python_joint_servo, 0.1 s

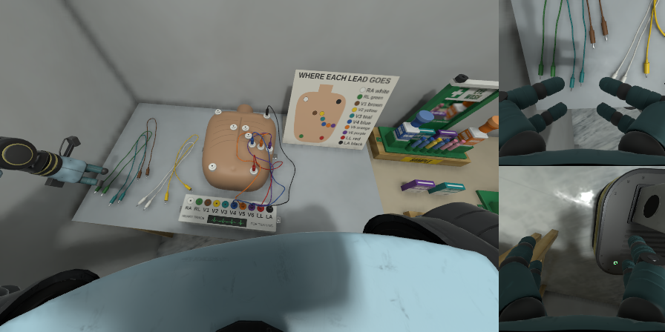R joints -43 7 0 59 -163 19 75, -52 -290 510, -5 0 -100, -5 100 0, 112, tips 19 -66 131, 19 66 131, -19 66 131, -19 -66 131. L joints 40 90 -58 106 85 -62 88, 421 443 925, 18 -6 -98, -32 -95 0, 36, tips 19 26 111, 19 -26 111, -19 -26 111, -19 27 111. Torso joints 758. Base. Head -9 62. Camera 114 -9 1440, 46 -8 -88, -16 -99 0
right.servo_j([-0.754, 0.117, 0.005, 1.022, -2.853, 0.325, 1.314])
right.gripper.move(0.112)
right.move_thumb(0.019, -0.066, 0.131)
right.move_index(0.019, 0.066, 0.131)
right.move_middle(-0.019, 0.066, 0.131)
right.move_ring(-0.019, -0.066, 0.131)
left.servo_j([0.690, 1.569, -1.014, 1.849, 1.479, -1.074, 1.542])
left.gripper.move(0.036)
left.move_thumb(0.019, 0.026, 0.111)
left.move_index(0.019, -0.026, 0.111)
left.move_middle(-0.019, -0.026, 0.111)
left.move_ring(-0.019, 0.027, 0.111)
torso.move(0.758)
base.move(0.000, 0.000, 0.000)
head.move(-0.164, 1.082)

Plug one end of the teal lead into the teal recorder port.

right.servo_j([-0.754, 0.117, 0.004, 1.020, -2.852, 0.323, 1.314])
left.servo_j([0.667, 1.351, -1.040, 1.659, 1.358, -1.193, 1.444])
head.move(-0.162, 1.082)
